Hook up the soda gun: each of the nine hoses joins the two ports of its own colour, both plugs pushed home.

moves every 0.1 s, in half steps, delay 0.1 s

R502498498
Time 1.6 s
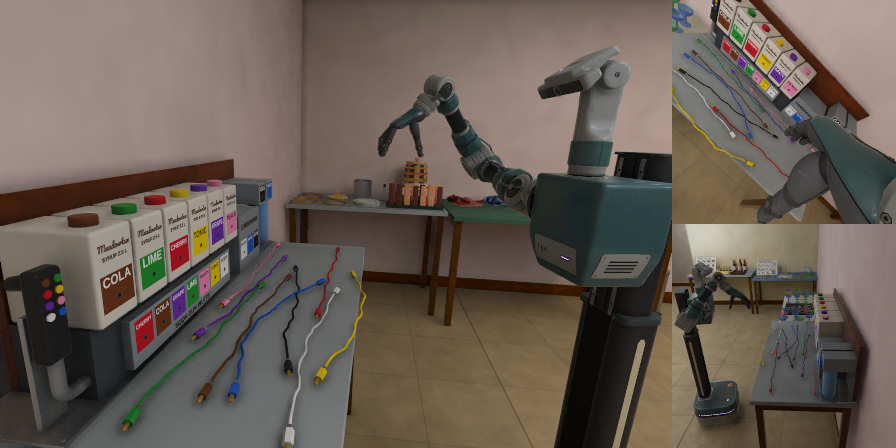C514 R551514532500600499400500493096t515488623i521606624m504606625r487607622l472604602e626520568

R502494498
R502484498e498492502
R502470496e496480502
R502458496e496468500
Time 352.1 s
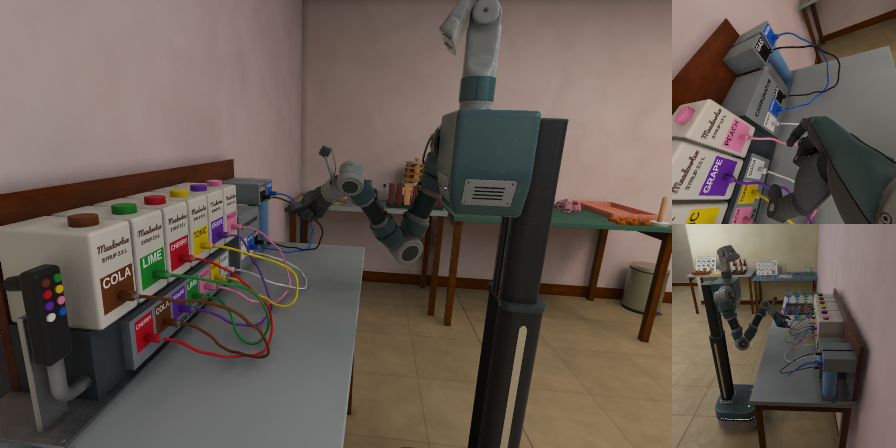C514 R467558506413546486502534594038t516510613i515583614m507544574r490540566l479539559e556584524

done
